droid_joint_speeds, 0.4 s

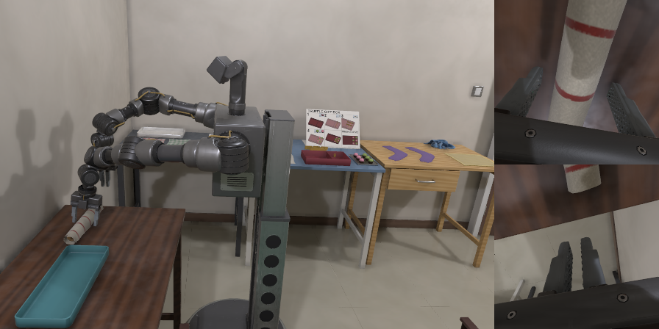R joints 101 17 -122 73 -65 18 59, 621 -220 892, 0 0 -100, 100 -4 0, 12. L joints 85 -21 -131 30 -59 24 59, 653 -22 805, 14 -1 -99, -99 5 -14, 76. Torso joints 715. Base. Camera 120 1446 1584, -8 -94 -33, -100 6 6

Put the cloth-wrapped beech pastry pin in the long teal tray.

[0.00, 0.00, 0.00, 0.00, 0.00, 0.00, 0.00, 0.89, -0.02, -0.03, -0.05, -0.05, 0.02, 0.05, 0.00, 0.67, 0.001, 0.000, 0.000, 0.000]
